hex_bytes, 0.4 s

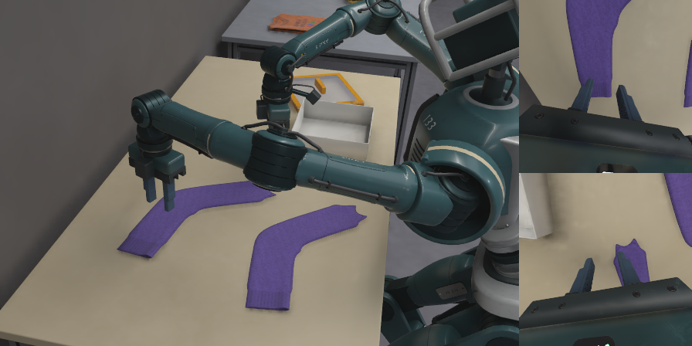R 55 722 1224, 1 100 0, 11 0 -99, 40. L -184 723 995, 1 100 0, 81 0 -59, 40. Base. Camera 818, 1 55 84, 100 -3 0

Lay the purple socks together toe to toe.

638A018FD7F880D6FAA3E6527748F58077F3583A42800800800
